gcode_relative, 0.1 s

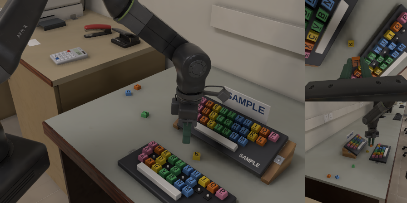R 331 -473 89, 0 0 -100, -97 -22 0, 20. Base. Camera -381 -640 654, 79 30 -53, 35 -94 0

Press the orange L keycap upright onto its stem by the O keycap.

G91 G1 X-9.2 Y-5.8 Z0.1 A0.1 B0.0 C-9.0 S0.2
